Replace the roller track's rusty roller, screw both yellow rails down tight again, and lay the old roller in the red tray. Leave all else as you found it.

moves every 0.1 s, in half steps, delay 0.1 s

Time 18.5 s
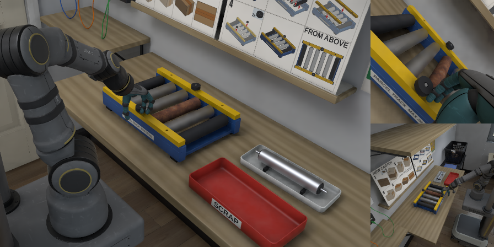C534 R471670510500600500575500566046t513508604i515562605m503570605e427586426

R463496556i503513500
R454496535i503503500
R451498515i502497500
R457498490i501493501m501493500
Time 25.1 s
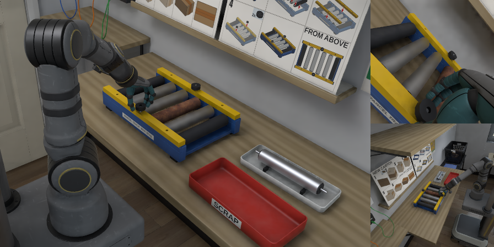C534 R472669518500600500574500568033t513515604i518562605m503560606e442584430

R502500500500490500500t500504500i500494500m500497500
R502500498500490500500t500504500i500499500m500500499
R502500498500490502500t500505500
R500500498500488500500t500505499i500495499m500496499
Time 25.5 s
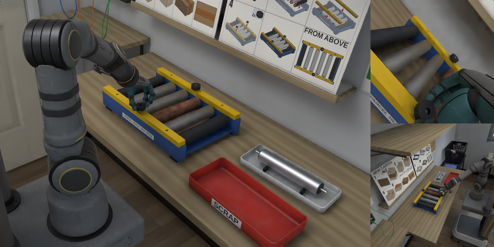C534 R472669518500600500570500571028t513518605i518559606m503558606e441584430

R500498500500488500500t501510497i499489497m500493498
R502494500t501515496i499486496m501491498
R502488500
R500486498t501515496
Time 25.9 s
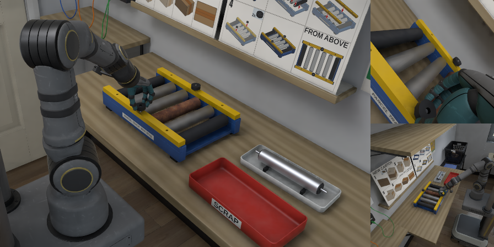C534 R472668518500600500566500576025t513520604i518558605m503557605e440584429

R500484498
R500486498
R500484500
R502486500
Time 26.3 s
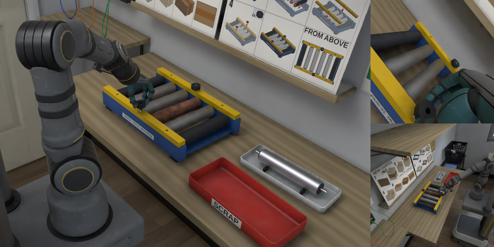C534 R472666518500600500565499576025t513520604i518558605m504557606e438584428

R502488500
hold
R502496500
hold
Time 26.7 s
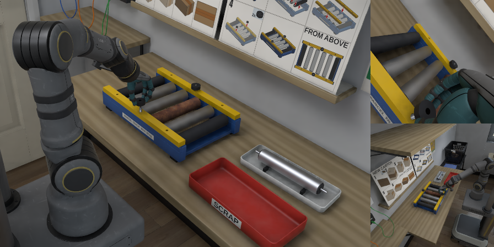C534 R472664518500600500565500576025t513520604i518557605m504557606e438584428

hold
R487500513500502502500
R468500530
R441502551498504500500
R422498568500506500500
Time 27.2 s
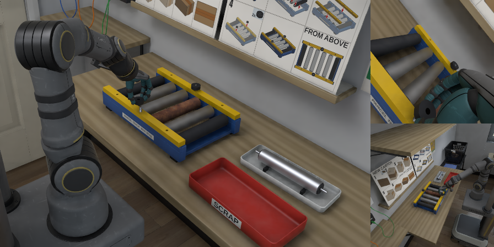C534 R468664521500600500566500575025t513520604i518557605m504557606e442584430

R410494581502508500500
R405494587504510500500
R403500589502510500500
R401502587502510500500
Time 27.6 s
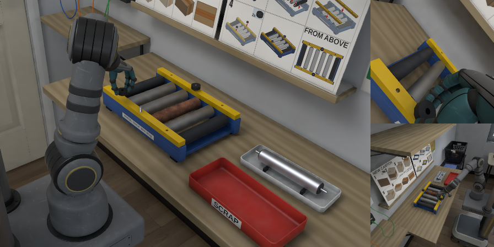C534 R455663533499600500569501572025t513520604i518557605m504557606e459587441

R401502587502508500500
R400504583502508500500
R406522579500508500500
R416544571500506500500
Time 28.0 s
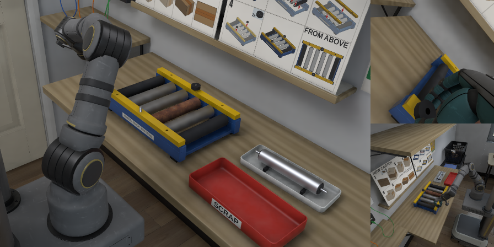C534 R438664548500600500573500568025t513520604i518557605m504557606e460598462

R443576549502504500500e462570570
R469598526e481556549
R490598509
R498584500
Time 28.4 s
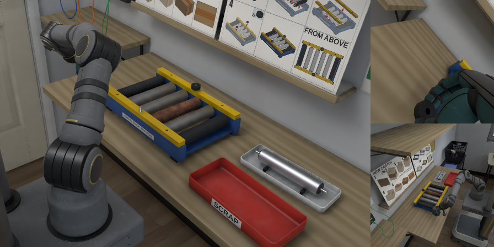C534 R426675558500600500576500566025t513520604i518557605m504557606e453610476

R502560500
R502542498
R502522500
hold
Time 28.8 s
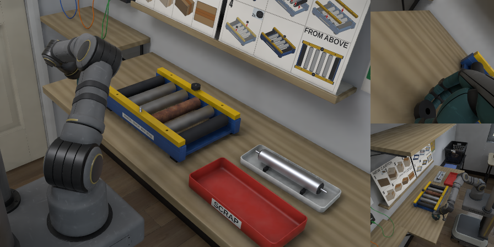C534 R426688558500600500575500566025t513520604i518557605m504557606e452614479

hold
hold
Rt500512497i500492498m500495498
Rt500504499i500497499m500498499
Rt500499500i500501500m500501500
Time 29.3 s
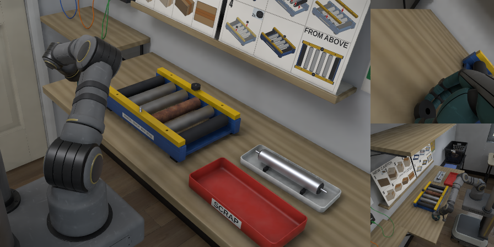C534 R426689558500600500575500566025t513519604i518557605m504557606e452615479

Rt500499500i500502500m500502500
R502496498t500499500i500502500m500502500
R502490498t500498500i500502500m500503500
R502472498t500494500i500506500m500507500
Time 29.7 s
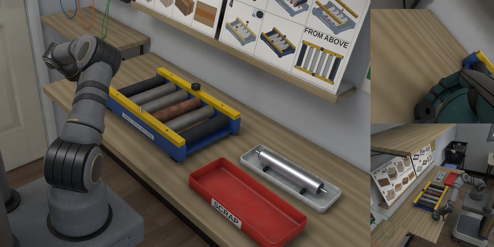C534 R426689558500600500575500566029t513517604i518559605m503559606e452614479

R502450500t500489500i500511500m500512500
R502420500t500489500i500513500m500513500
R506398500
R524390499498502500500e511468473
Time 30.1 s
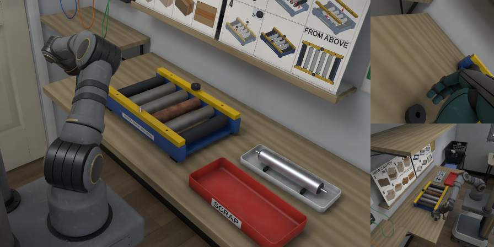C534 R426682558500600501575500566047t513509604i518569605m503569606e452612477

R550398497498504500500e522470471
R586428495498508500500e536474470
R612458496500510500500e544476468
R628482495500512500500e548480469
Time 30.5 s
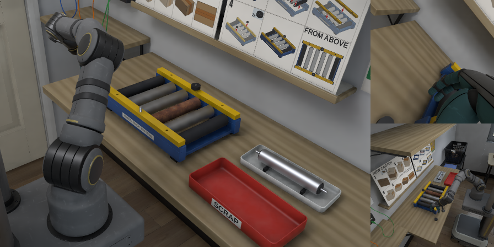C534 R433665558499600500577500564056t513505604i518574605m503574606e455606472

R632494495500512500500e547486471
R632496495500512500500e545490476
R632496495500512500500e543494478
R632496495500514500500e541498480
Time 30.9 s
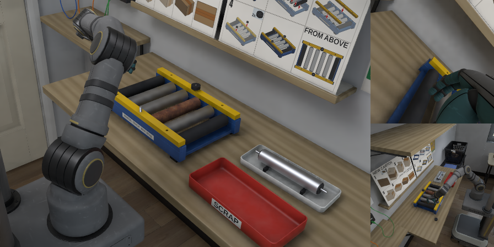C534 R454662557499600500581500559056t513505604i518574605m503574606e463603467

R632496495500512500500e539502484
R632496495500512498500e537508486
R632496495500512498500
R632496495500512500500
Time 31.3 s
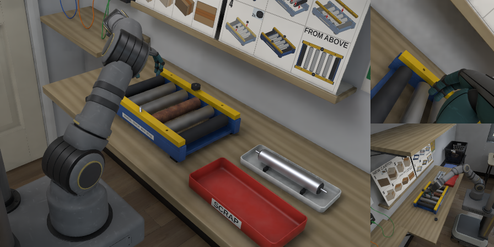C534 R477662556499600500585500553056t513505604i518574605m503574606e470603463

R632496495500512500500
R628496495500512500500
R620496496500512500500
R598496495502510500500
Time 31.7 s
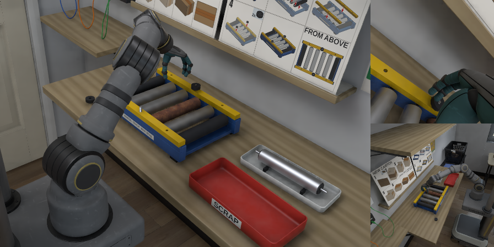C534 R499661556499600500588501547056t513505604i518574605m503574606e476606463

R572498496
R542498498502504498500
hold
hold
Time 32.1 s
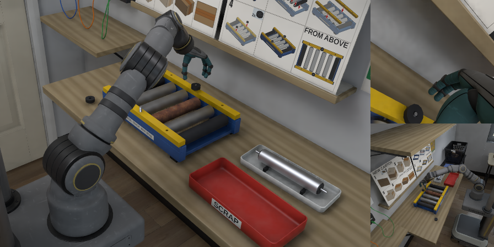C534 R514661555499600500591500543056t513505604i518574605m503574606e480610464

R500500498500500500500
hold
R500502498t500504500i500497500m500497500
R500518500t500506500i500495500m500495500
R498536502t500506500i500495500
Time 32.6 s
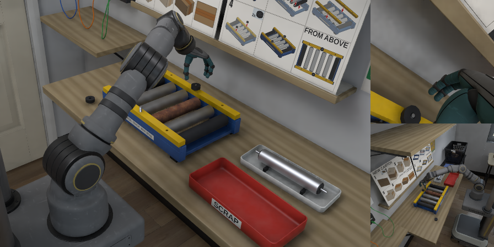C534 R514661555500600500591500542054t513506604i518573605m503573606e480610464

R498548502t500505500i500495500m500495500
R498546500t500505500i500495500m500494500
R500532498i500495500e510510501
Rt500504500i500495500m500494499
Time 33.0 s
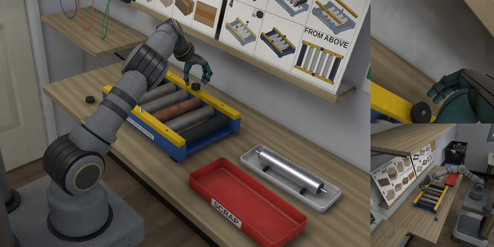C534 R514668556500600500591500542043t513512604i518567605m503567606e480611464

Rt500504500i500495500m500494500
Rt500504500i500495500m500494500
Rt500504500i500495500m500495500
Rt500504500i500495500m500499500
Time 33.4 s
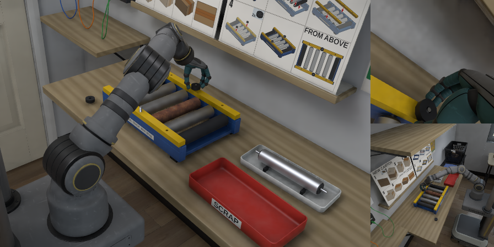C534 R514670555500600500591500542032t513516604i518561605m503560606e481612464

Rt500504500i499500500
Rt500504500i500501500
Rt500504499i500495499m500497499
Rt501515496i500486497m500493498
R502500500500494500500t502521493i499482495m500490497
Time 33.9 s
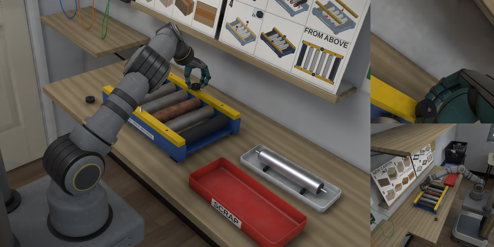C534 R514670555500600500591500542027t513520604i518560606m503560606e481612464

R500498500500484500500
R500498498500458500500t502521493i499484495m501491497
R500498498500432500500
R500500498500412502500
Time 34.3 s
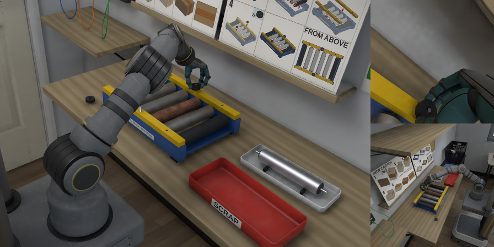C534 R514670555500600500580500560024t513522604i519558605m503558605e484611461

R500500500500406502500
R500500500500404502500e564540459
R500498500500410500500
R502498500502436500500t503524492i498483495m500490497
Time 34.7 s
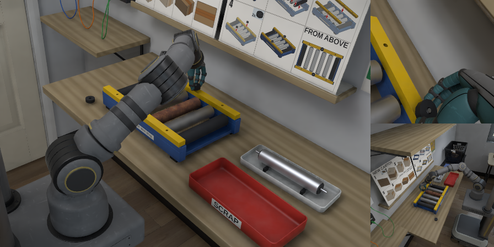C534 R514670555500600499543501590024t512521604i519557605m503558605e491613455

Rt503528489i498481493m501489496
Rt503531488i498480493
Rt503531487
hold
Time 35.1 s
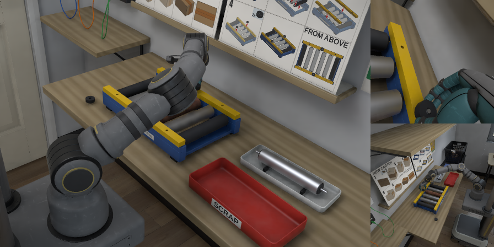C534 R514670555500600500523500597023t513521604i517557605m503557605e496618452

Rt502524492i500485495m500492497
R500500498t500508498i500495499m500497499
R500500494t500499500i500501500m500501500
R497500490t500499500
R493500486t500498500i500501500m501502500
R477500479t500497500i500501500m500501500
R458500472t500494500i500503499m501504499
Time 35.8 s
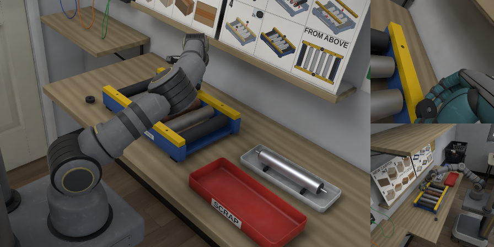C534 R513670555500600501523499597029t513519604i518561606m503561606e496617451

R452502463t500490500i499508499m501507499
R460502456t500490500i499511499m501504498e498472464
R485500453t500493500i500507500m501499498e504480460
R510500453m500496498
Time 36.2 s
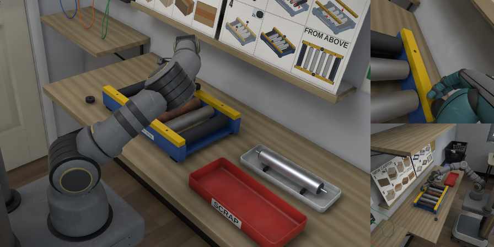C534 R506670550500600501523499597049t513511604i517569605m504576606e495612446

R534498460t500499500m499493499
R552500469i500499500m498494499
R565500484498502500500m497494500
R564504503m497500501
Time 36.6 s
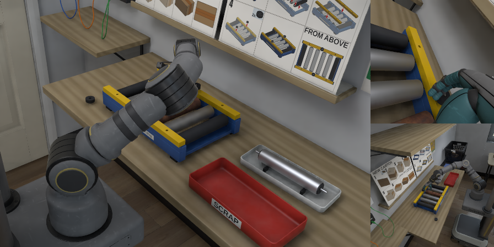C534 R508669544500600501522499598049t513508604i518571605m507569603e497611440

R545504524m497501501
R526504537i500506500m499501501
R500504544i500508501m500502501
R476502543i501511501
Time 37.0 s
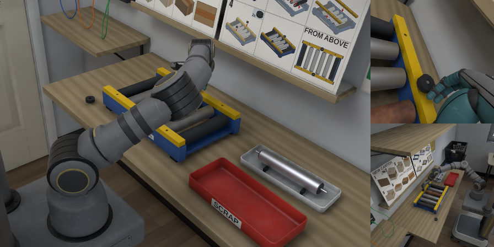C534 R518669545500600500523500597046t513508604i517563605m503569604e499615443

R454502535i502511500
R437500519i503507500
R442500497
R449498481i501497500m501497500
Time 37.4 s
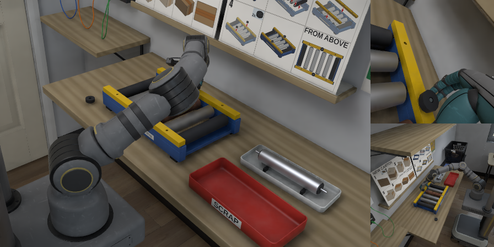C534 R513670551500600500523500597054t513508604i517576605m503574605e497615448

R470500466i500495500m501493500e498478468
R492500456i500495500m501490499
R520500455m500489499
R540498460m499490499
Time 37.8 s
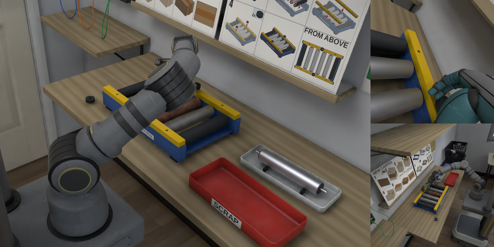C534 R506670547500600500522500598052t513508604i518572605m505574605e496611442

R557500475m498494499
R562502491m498499500
R551502511m498502501
R540502528i499504500m499504501
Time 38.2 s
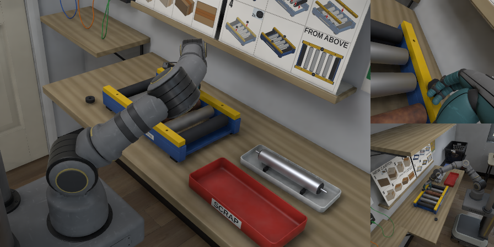C534 R514669543500600500522500597045t513508604i519566605m504565604e498613440

R516502541i499507500m500505501
R492502546i500510500
R466502542i501512500
R448502531i501511500
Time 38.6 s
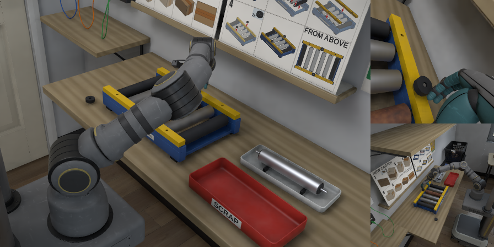C534 R518669547500600500523500597047t513508604i516565605m503570605e498616445

R437500511i503504500e488486507
R443498491i502499500
R457498474i501496500
R476500461i500495500m501492499
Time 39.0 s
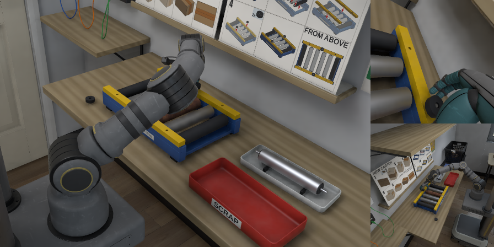C534 R509669551500600500523500597056t513508604i517576605m503578606e496614447

R502498456m500490499
R524498455m499489498
R546500465i500499500m498490499
R561500479m498494499
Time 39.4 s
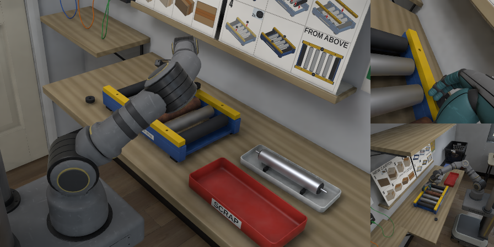C534 R507669544500600500522500598049t513508604i518571605m506568604e496610440

R558502501m498499500
R551502517m499502501
R532502532m499505501
R510504542i500508501m500505501
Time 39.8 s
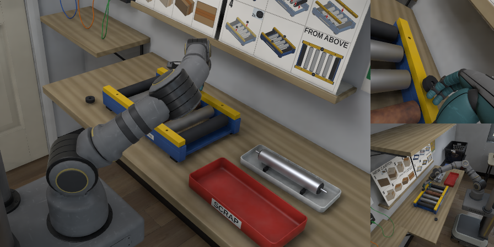C534 R517669544500600500523500597044t513508604i518564605m503565604e499614442

R482502543i500510501m500504501
R462502540i501511501
R461500528i502509500
Ri504502500
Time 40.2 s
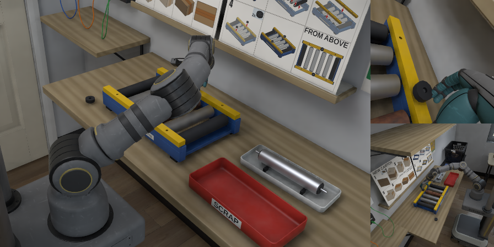C534 R516669550500600500524500597052t513508604i515574605m503570605e497616447

Ri502498500
R498500498i501496500m501499499
Ri500495500
R496500498m501498499
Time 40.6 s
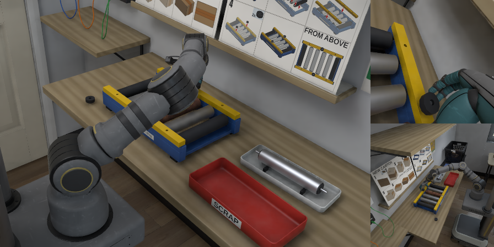C534 R513669552500600500523500597053t513508604i518575605m503572606e496615448

R482498497i499496500m501497500
R464498494i499496500e496488492
R457498484i499496500m502496500
R460498472m502493499
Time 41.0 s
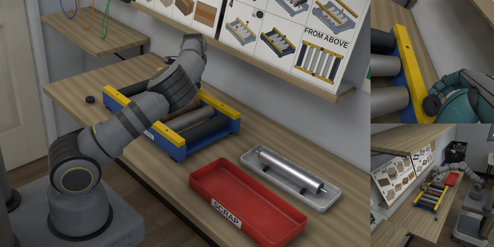C534 R511669552500600500523500597053t513508604i518572605m503575605e496614448

R482498463i501500500m501491499
R502498458i500501500m500490499
R524498459m499491499
R540500464i500501500
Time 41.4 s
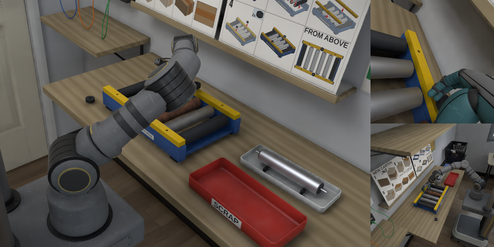C534 R506669546500600500522500598050t513508604i518570605m506570605e496610442

R553500477
R556502493
R549502511m498503501
R541502524m499504501
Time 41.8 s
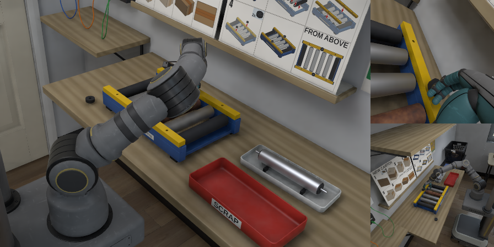C534 R514668543500600500522500597046t513507604i518567605m504565604e498612440

R522502535i499506500m499505501
R500502542i500507500
R478500539i501507500
R464500536m500501500e490506531
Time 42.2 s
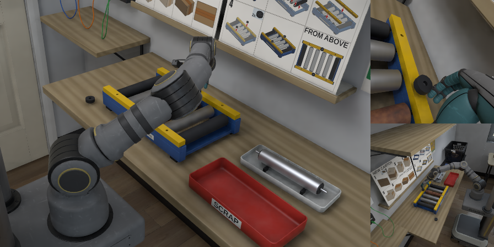C534 R518669547500600500523500597049t513508604i516570605m503569605e498615444

R472498532
R490498531i501496500
R503498522i500496500
R505498512
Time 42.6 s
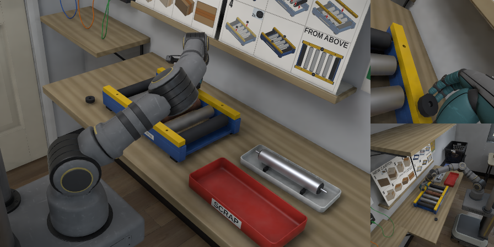C534 R514669553500600500523500597052t513508604i518574605m503571605e497617450

hold
R500498500i500499500
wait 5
R500498500
hold
